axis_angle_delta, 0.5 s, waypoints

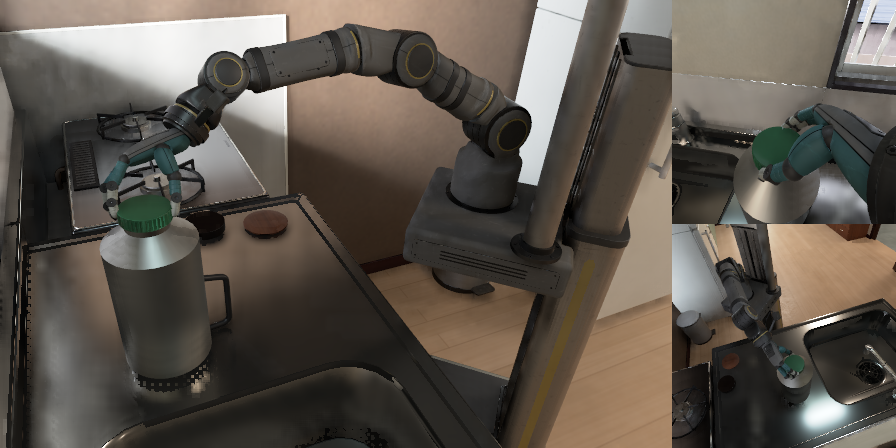R 446 564 249, -32 59 -74, 84 53 5, 60, tips 12 4 105, 17 76 105, 4 77 105. Camera 13 1048 632, 28 -79 -55, -93 -35 4

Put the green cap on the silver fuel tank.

position: 0.0 0.0 -0.6; gripper: 4.6; thumb: 0.2 3.3 -0.5; index: -0.1 -2.3 -0.2; middle: 0.0 -1.0 -0.1
